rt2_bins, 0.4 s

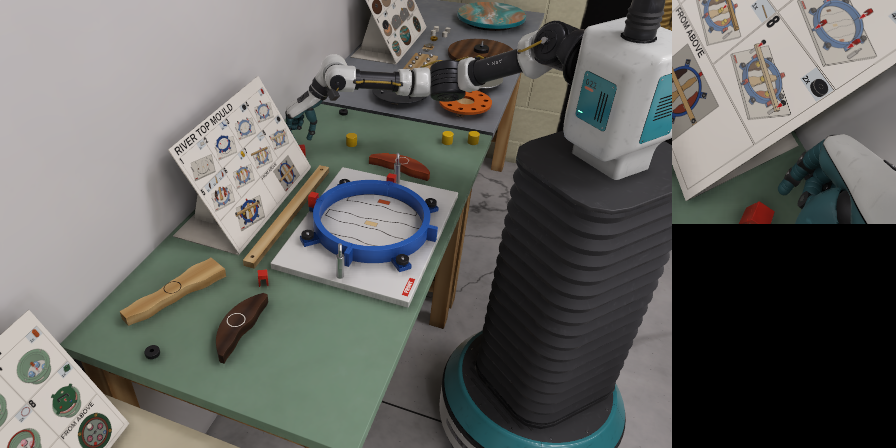R 482 -656 67, 0 0 -100, 95 -30 0, 18, tips 15 24 124, 15 70 125, 7 44 74, -10 40 66, -21 39 59. Base. Camera 1095 802 970, -35 -71 -61, -89 45 -1

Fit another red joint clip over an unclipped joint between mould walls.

0 128 128 125 128 128 128 205 128 128 128 128 128 128 128 128 128 128 128 128 128 128 128 128 128 128
